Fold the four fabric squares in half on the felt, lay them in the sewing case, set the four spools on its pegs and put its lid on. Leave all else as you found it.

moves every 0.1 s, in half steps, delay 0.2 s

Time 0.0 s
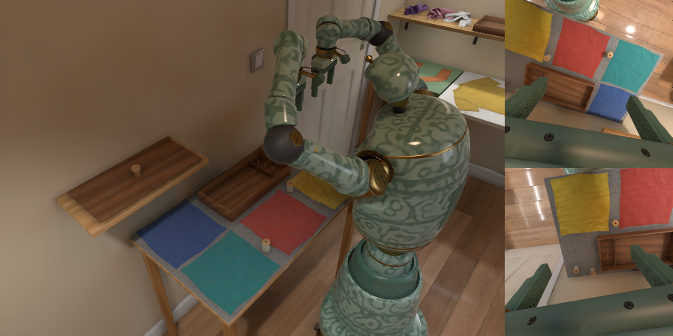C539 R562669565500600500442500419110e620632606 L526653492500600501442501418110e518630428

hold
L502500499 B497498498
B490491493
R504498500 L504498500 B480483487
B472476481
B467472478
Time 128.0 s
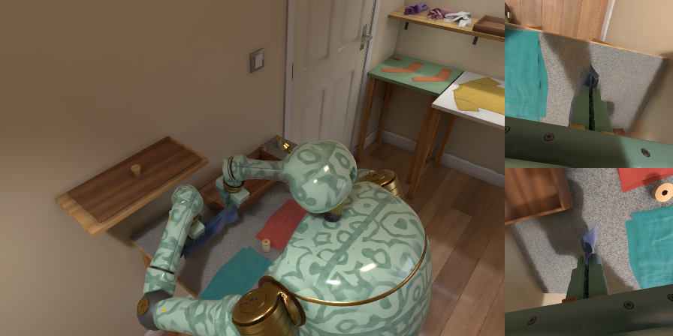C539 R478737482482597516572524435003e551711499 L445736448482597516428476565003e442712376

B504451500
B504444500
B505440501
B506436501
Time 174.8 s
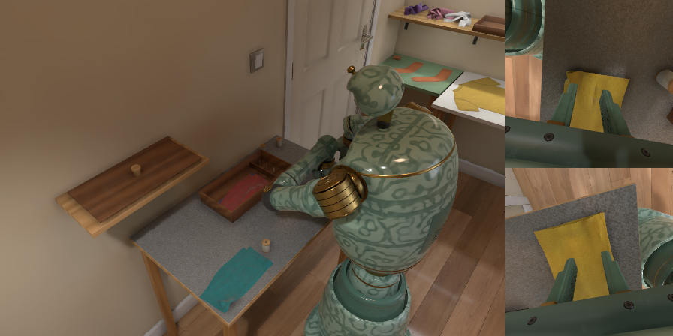C539 R601765568499600500574501432035e675712581 L569764533500600500426499567032e521727484

hold
hold
R503522496501498502500 L507522496501498502500
R505544493504494503497 L512544493504496503500
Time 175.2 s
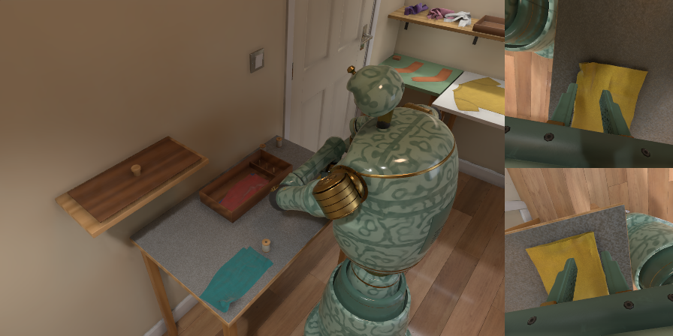C539 R605766568499600500574501432035e677710581 L572765533500600500426499567032e523727484

R505548493504494503500 L511546491504496503500
R502538495 L506538494504496503500
R501530497501498502500 L504530498
R499522498 L502522499
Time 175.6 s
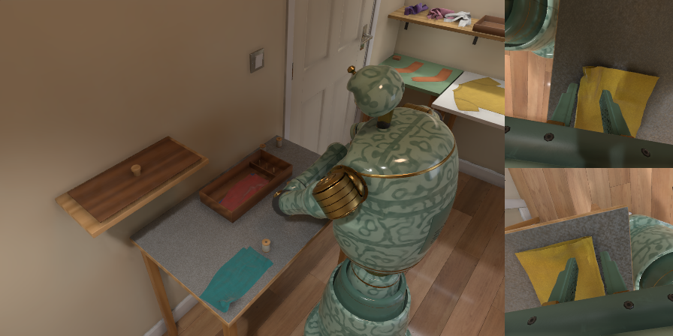C539 R606774567498600502576503435032e678714577 L574773532498600502424497565032e526733480

R500514500 L500516500e509512491
R500510500 L500510500e507510492
L500506500
L500502500
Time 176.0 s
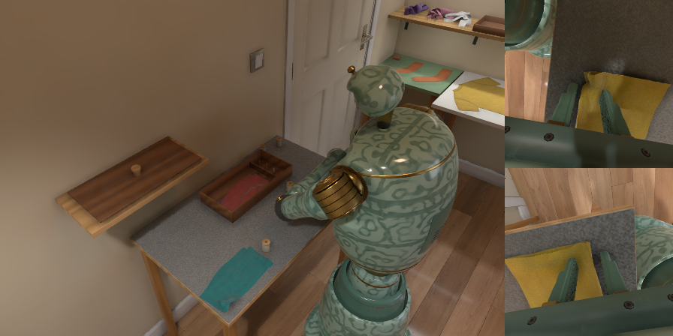C539 R606778567497600502576503435032e679716575 L575778532497600503424496564032e528735478

hold
hold
L500500500
L500502500
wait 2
R500508500500500500497 L498500501500500500497
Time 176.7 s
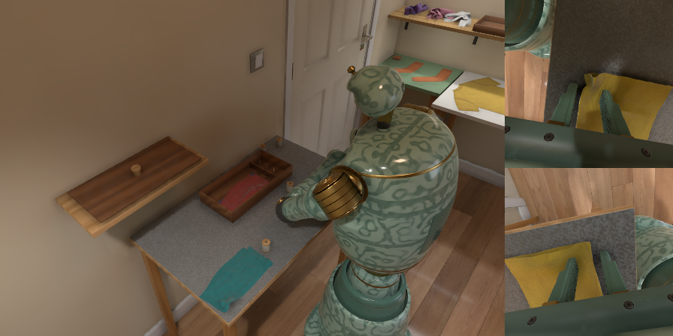C539 R606778567497600502576503435032e679716575 L575778532497600503424496564032e528736478

R498508501500500500495 L498500501499500498495
R496508502500500500495 L497500504497500499496
R496508502500502500495 L497502504497500499494
R496506502 L497502504
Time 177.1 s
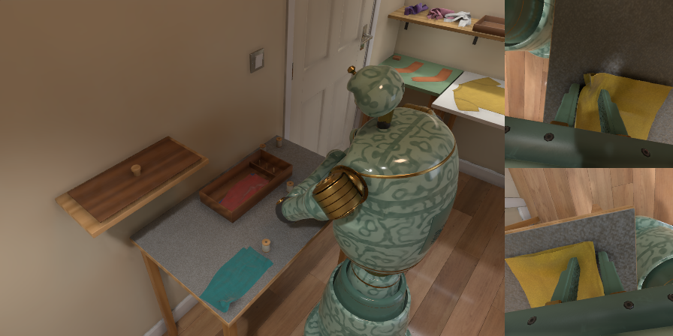C539 R606778567498600502576503435026e678716575 L574778532498600502424497565026e528735478

R496508502497500499496 L496502502500500500497
R496508502 L496502505500500500500
R496508502496500497495 L496502505499500498495
R494506506 L494500506
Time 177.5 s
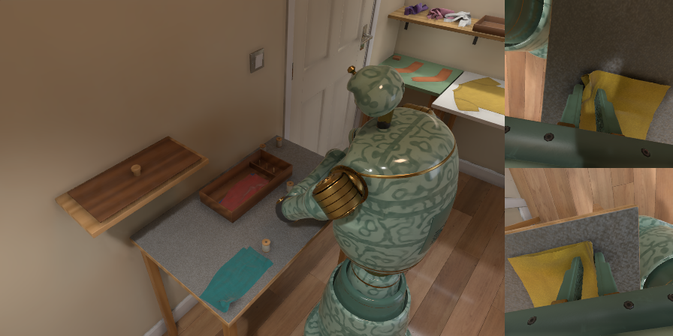C539 R605778567498600502576503435018e678717575 L574778533498600502424497565018e528735478

R494506506496500497496 L492500507499500498496
R492506507 L492500507498500496500
R492506507497500499497 L494500506499500498497
R494504506 L495498503
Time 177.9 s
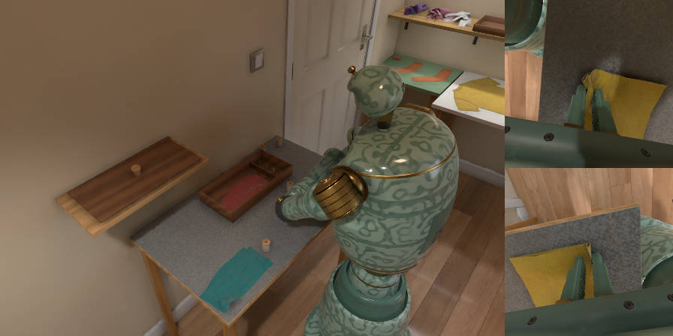C539 R604778568499600500576500435012e676718576 L573778534500600501424499565010e528735478

R496502505500500500497 L498496501
R497500504 L500496500
R496500502 L500496500497500499497
R498500501501500502497
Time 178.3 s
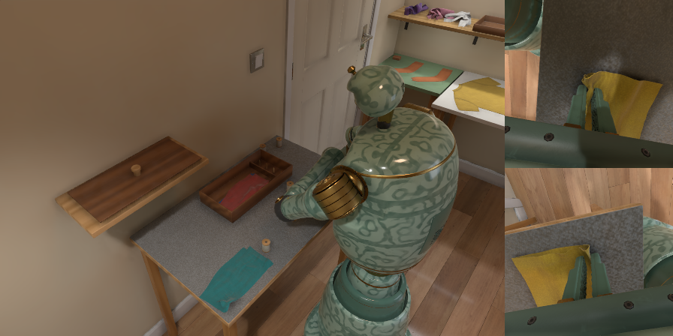C539 R604778568500600500576500435008e675718577 L572777534500600501424499565009e527734479

R498500501 L500498500500500500500
hold
hold
R500500500500500500497
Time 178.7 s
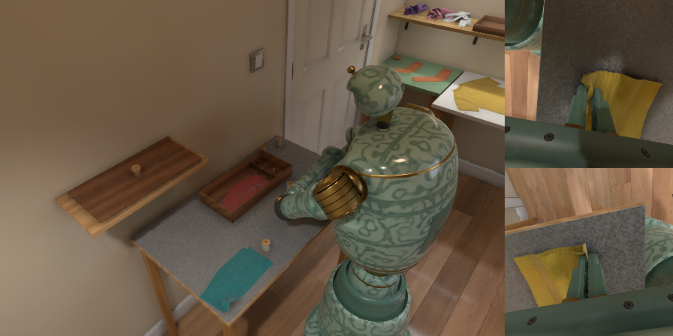C539 R603778569499600500576500435002e675718576 L572777534500600500424500565008e527734479

hold
R500498500 L498498501
R495484503500502500504 L494486506501502502500
R489470509501504502500 L486470512501504502500
R484462513e489496513 L483460514501504502500
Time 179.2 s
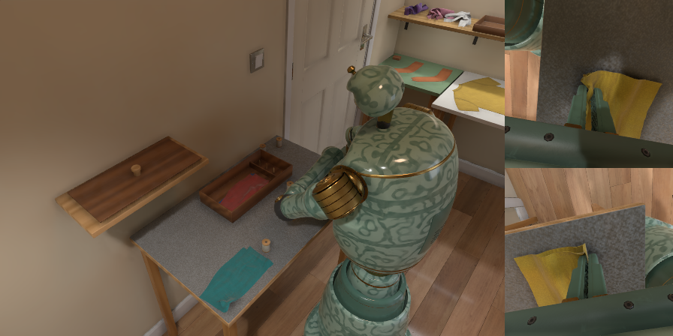C539 R603778569499600500576500435002e675717577 L572777535500600500424500565008e527733480

R481458515501504502500 L481456515503504501500
R481456515504504503500 L477456517504502503500
R479454516504502503500 L476456518502502504500e484472516
R477452517502500504500 L474452519502500504500e484470516
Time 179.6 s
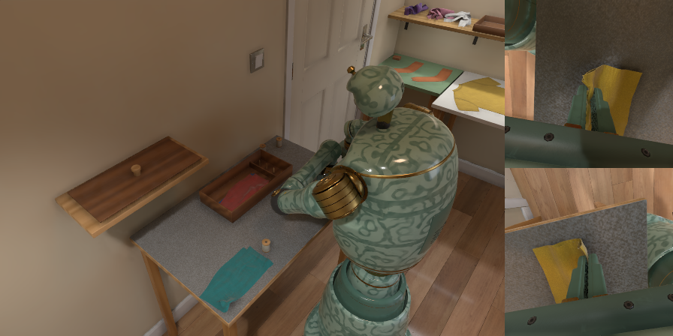C539 R600769572498600501574502433002e672716580 L568768538499600502426498567008e522728483

R474452519502500504500 L472450520502500504500
R471450518504500503500 L468450520503500505500
R468448520505500504500 L466448521505500504500
R466446521506500506500 L463446520505500504500
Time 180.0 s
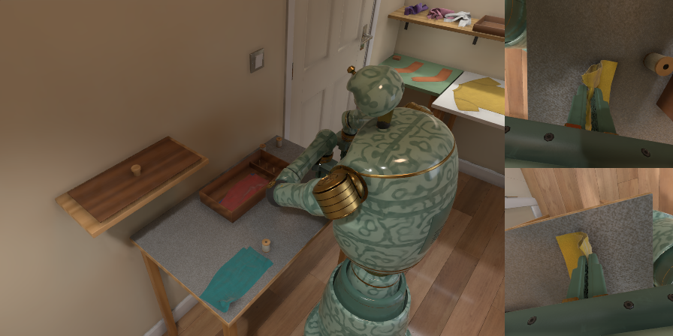C539 R594759576496600503574505432002e667713585 L562758542496600504426495567008e518720487

R464442522506500506500 L461444521506500506500e468442516
R462440523506500506500 L458442523506500506500e468438513
R462442523506500506500 L458444523506500506500e476448511
R474462515 L472462515
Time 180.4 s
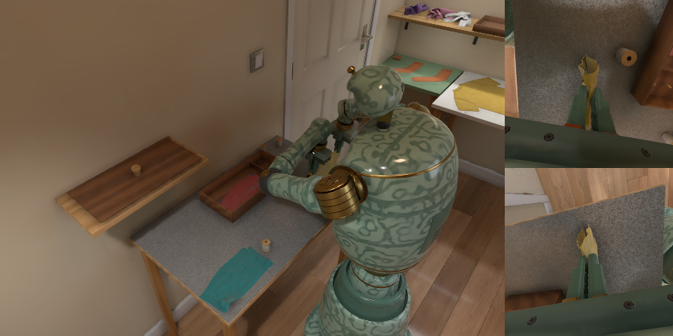C539 R587747580492599507573511433002e659709590 L554746547492599508426489567008e512709490

L489486506
R500498500
hold
hold
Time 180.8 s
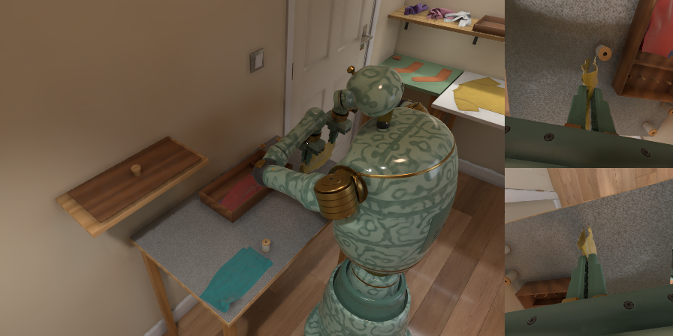C539 R582741583490599509573514433002e656708592 L549739549490599509427486567008e510705491

hold
hold
R500500500 L501502497
hold
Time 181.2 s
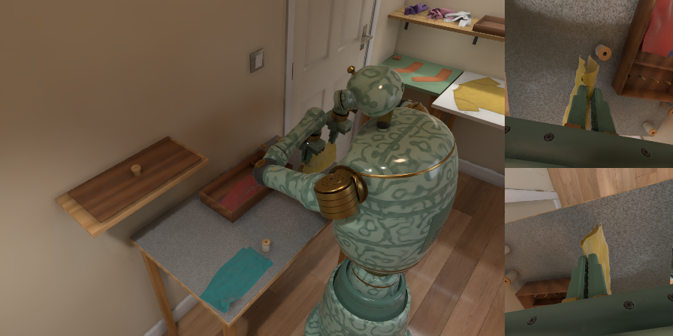C539 R582741583489599509573514433002e656708592 L549739549490599510427486567008e510705491

hold
hold
L502498499
hold
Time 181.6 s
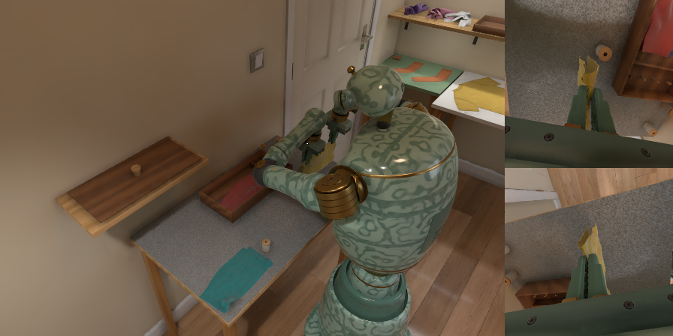C539 R582741583490599509573514433002e656708592 L549740549490599510427486567008e510705491

hold
hold
hold
hold
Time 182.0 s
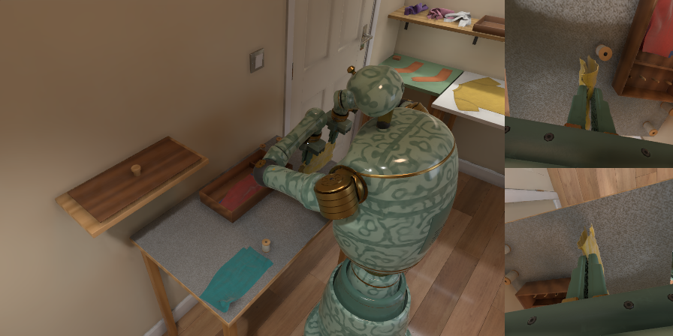C539 R582741583490599509573514433002e656708592 L549740549490599510427486567008e510705491

hold
hold
hold
hold
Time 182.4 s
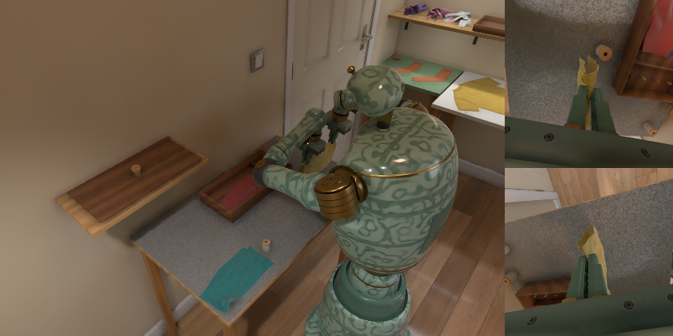C539 R582741583490599509573514433002e656708592 L549740549490599510427486567008e510705491

hold
hold
hold
hold
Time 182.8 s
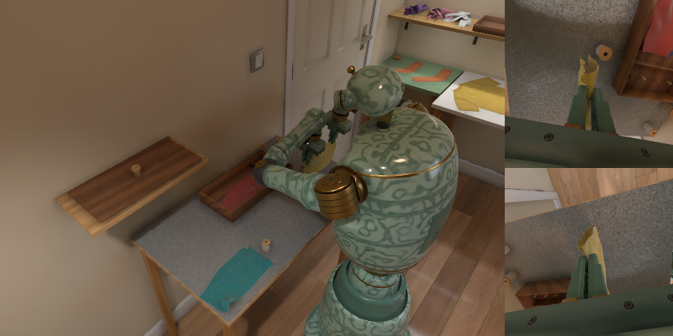C539 R582741583490599509573514433002e656708592 L549740549490599510427486567008e510705491

hold
hold
hold
hold
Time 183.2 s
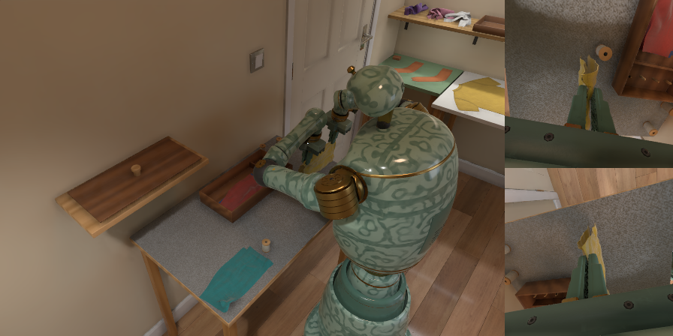C539 R582741583490599509573514433002e656708592 L549740549490599510427486567008e510705491

hold
R474492482501500502500 L472494483501500502500
R448486467504500503500 L446486468502500504500
R433482462 L431484463502498504500e449494457
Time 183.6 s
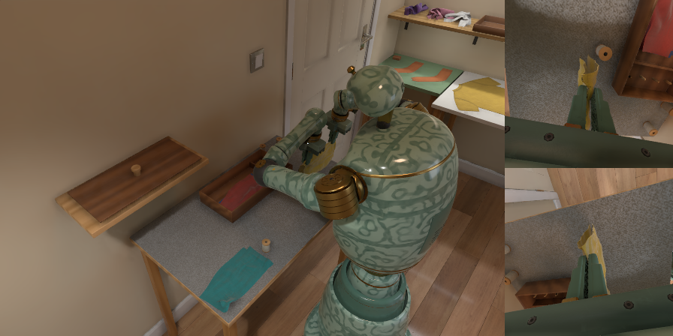C539 R581741582489599509573514433002e653708593 L548739548490599510427486567008e508705490

R435484465504500503500 L435486465502498504500
R437486469503500505500 L437488469503500505500
R437486469505500504500e424506499 L435488470503500505500
R435488470505498504500e424506494 L433490471503500505500
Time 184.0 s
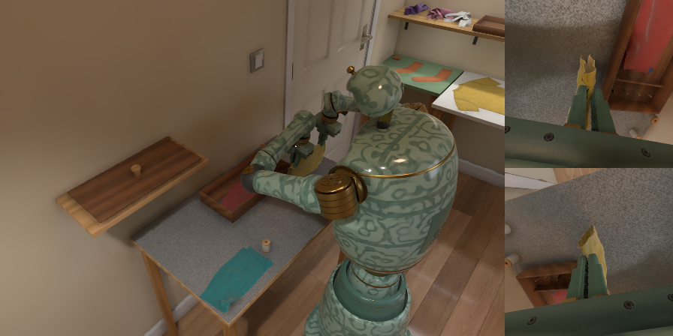C539 R566738574487598512573518433002e636708595 L534736541487598512427482566008e498703480

R434492472506498506500 L434492472503500505500
R435494477506500506500e435490495 L435494474504500507500
R435494477506500506500e436486492 L435496477506498506500
R432496476506500506500 L432498476506498506500
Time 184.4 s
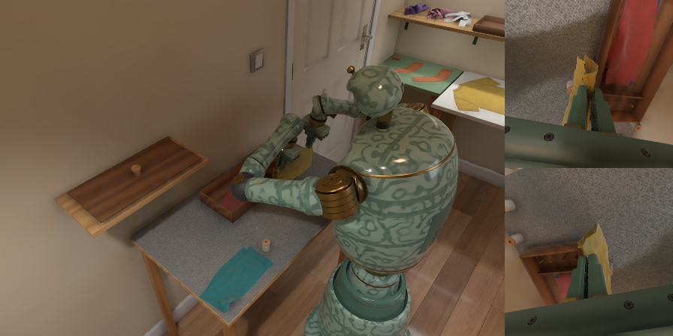C539 R552736568484597515572522435002e620708594 L519734535483597515428477565008e491704469

R430498477505500509500 L430500477504500507500e485524449
R428500478508500510500 L426500477505500509500
R426502477508500510500 L424502478507500508500
R423502481508500510500e439520460 L425502480508500510500
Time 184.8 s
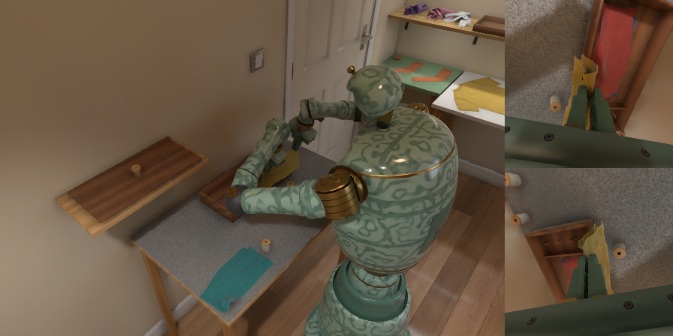C539 R537736563479596519571529436002e606708589 L504734529478596519429471564008e487708458

R424502483508500510500e444524456 L426502482508500510500
R428504490508500510500e450524455 L427502488508500510500
R431502495508500510500 L431504495508500510500
R438504504508498510500 L439506502507498508500
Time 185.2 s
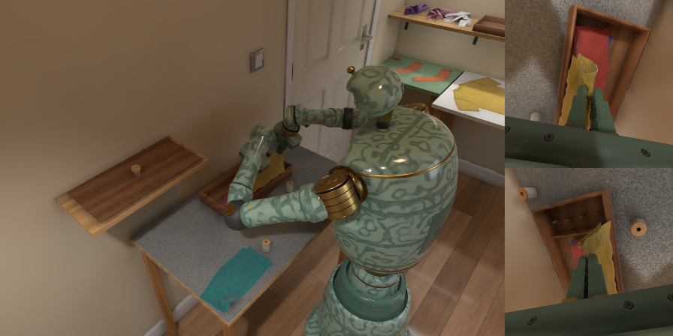C539 R521736559474593524569536437002e593712580 L488735526473593524431464562008e487714448

R445504512508498510500 L444504510507498508500
R447506525507500508500 L448504522507500508500
R448508531507500508500 L450506530507500508500e514516513
R446508539507500508500e483506477 L447510536506500506500e513512520
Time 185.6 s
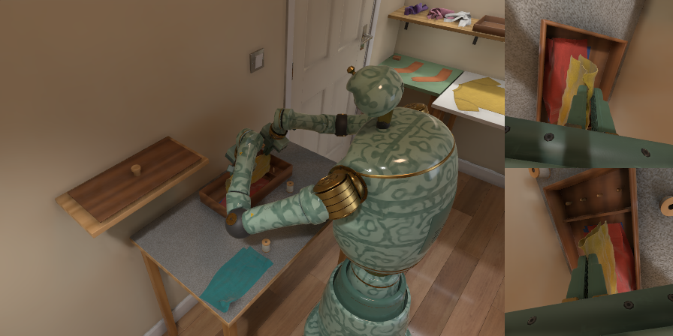C539 R508737561469591529567543439002e587713573 L475736528467590528433457560008e489718447

R446510543507500508500 L446512539506500506500
R448514542506500506500 L449512540506500506500
R453514540504500507500 L454512537506500506500
R466514530503500505500 L468512529505500504500
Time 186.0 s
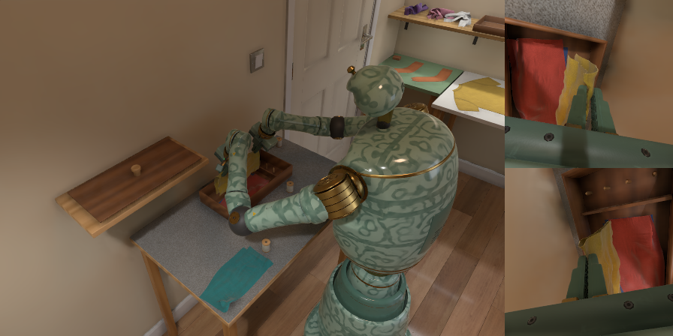C539 R496740569465588532565547441002e582712569 L463739535464588531435452559008e491719452

R478514522 L478514519
R487516514502500504500 L488514511
R495518507501500502500 L496516505
R500518504 L501518502
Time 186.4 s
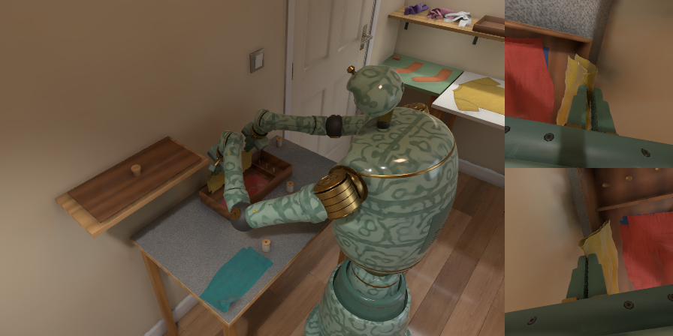C539 R490743574463587533564550442002e580711568 L457742540462587533436450558008e492718454

R501518502 L500518500500500500500
R503520501499500498500 L500520500499500498500
R503522501 L502520499
R504524498499500498500 L505522497499500498500
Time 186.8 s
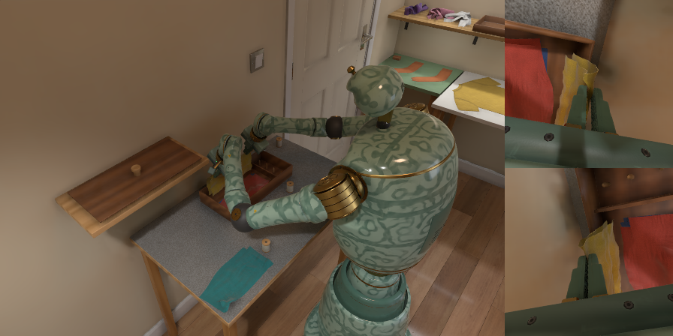C539 R490748574464587533564549442002e581712567 L457746540463587532435451558008e492720454

R508526493496500497500 L508526493496500497500
R514528488495500496500 L514528488496500497500
R518530483 L518530483498500496500
R522532481497500495500 L521530479497500495500
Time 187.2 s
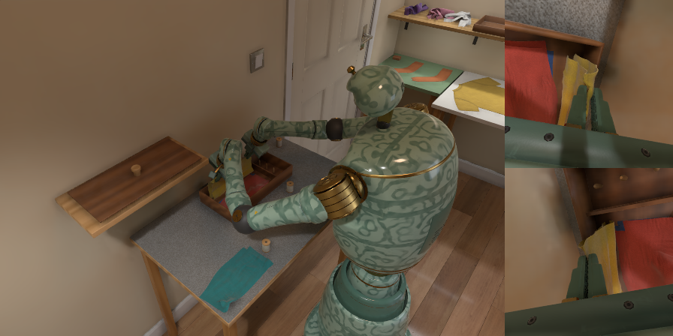C539 R492753573465588531565547440002e582714567 L459752539464588531435453559008e493722453

R522532478494500494500 L522530478494500494500
R522530478494500494500 L524528478494500494500
R523528480495500496500 L524528478495500496500
R523524480495500496500 L522526478495500496500
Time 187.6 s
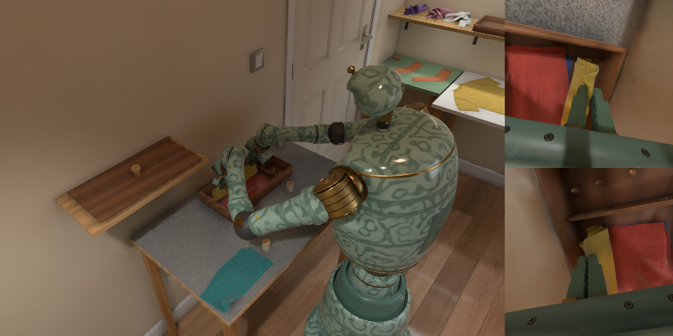C539 R496760569469591529567542439002e584719566 L463759535468590528433457561008e495725450

R523524480494500494500 L521524479494500494500
R522524481494500494500 L522522481493500492500
R522524481493500492500 L522520481493500492500
R522520478493500492500 L524520478493500492500
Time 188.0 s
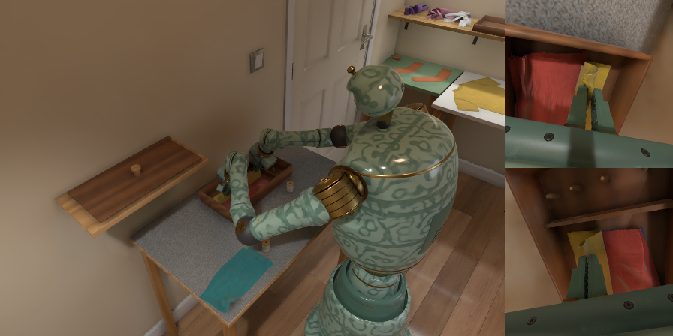C539 R501766565472593525569538438002e587722565 L468764531472593525431463562008e496727447

R524518478493500492500 L524520478494500494500
R524520478493500492500 L524518478492500493500
R523518480493500492500 L522516478492500493500
R516510487 L513510486
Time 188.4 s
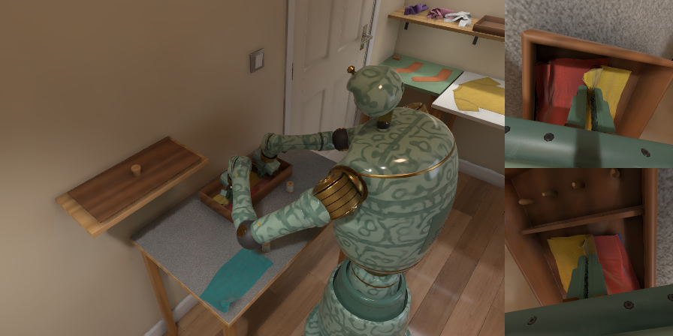C539 R506770560477595521571531436002e589725564 L473769526477595520429469564008e497729444

hold
hold
hold
hold
hold
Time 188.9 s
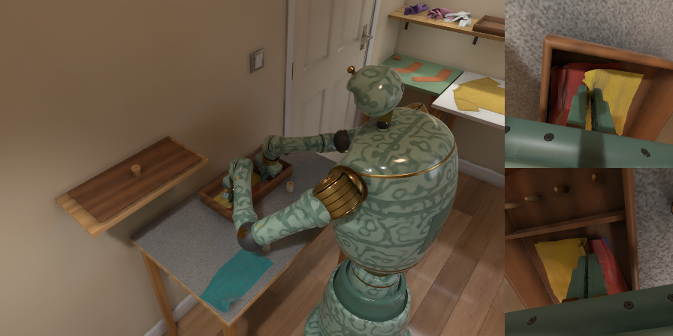C539 R508772558479596519571528436002e589726564 L475770525479596518429472564008e497729443

R500498500 L500498500
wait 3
R502498499500500500510 L502498499
R502498499499500498513 L502496499499500498506
R502496499
R501496497499500498507 L502496499499500498507
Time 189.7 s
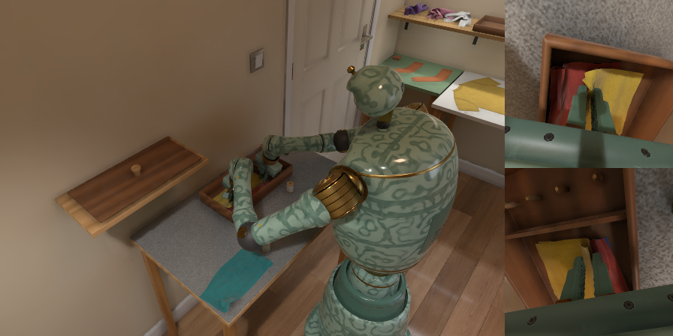C539 R508772559480596519571528436015e589726564 L475770525479596518429472564015e497729444

R503494496 L504496498
R504492495497500499500 L504492495499500498500
R507486496496500497500 L506484494498500496500
R508478493495500496504 L508476493495500496504
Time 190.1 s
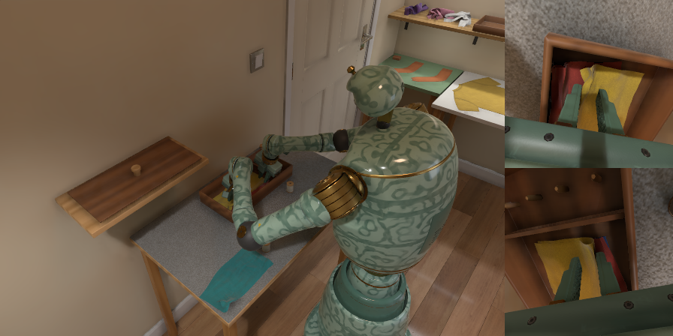C539 R508770558480596517572526435022e589725564 L475769524480596517428474565022e497729444

R509466491497500495500 L510468492495500496500
R512460489495500496504 L510462490495500496504
R514460488495500496500 L512460489495500496500
R514462488495500496504 L514462488495500496504e490486503
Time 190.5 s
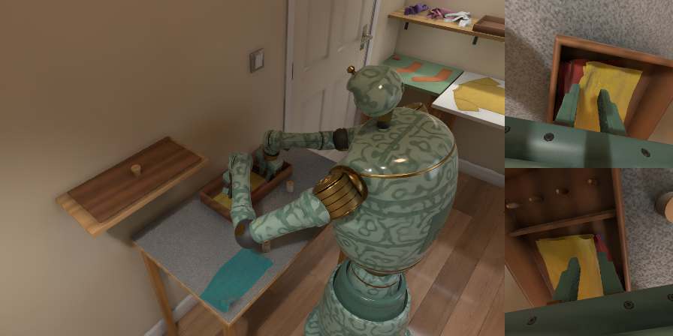C539 R510764556483598515572522435030e588724565 L477763523483597515428478565030e494726444

R515462485497500495500 L513462486495500496500
R515464485497500495500 L515464485
R510478492 L511476491
R505492497 L505492497499500498500
